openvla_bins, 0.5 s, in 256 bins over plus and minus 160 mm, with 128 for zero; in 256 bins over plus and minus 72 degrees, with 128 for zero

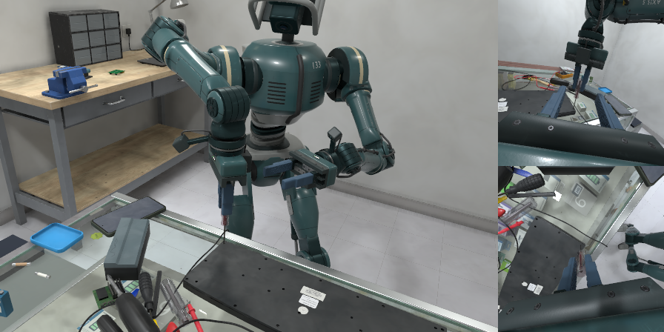R -47 79 776, -6 89 44, -29 -44 85, 16. L 61 24 827, -83 20 -52, -55 -40 73, 55. Camera 530, 6 -90 -44

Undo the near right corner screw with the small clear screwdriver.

128 128 128 133 47 87 0 128 128 128 128 128 128 128
